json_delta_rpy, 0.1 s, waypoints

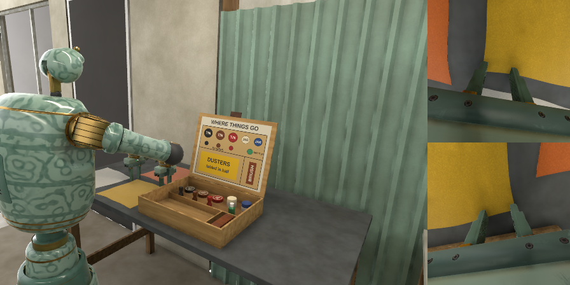R 522 -108 26, 0 0 -100, 100 1 0, 39. L 514 127 24, 0 0 -100, -100 -2 0, 38. Base. Camera -423 -1101 599, 78 58 -23, 60 -80 4

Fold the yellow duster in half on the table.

{"right": {"position": {"x": 0.0, "y": 0.0, "z": -5.4}, "rotation": {"roll": 0.0, "pitch": -0.5, "yaw": -0.3}}, "left": {"position": {"x": 0.0, "y": 0.3, "z": -6.2}}, "base": {"forward": 0.0, "left": -0.1, "turn_left": 0.0}}
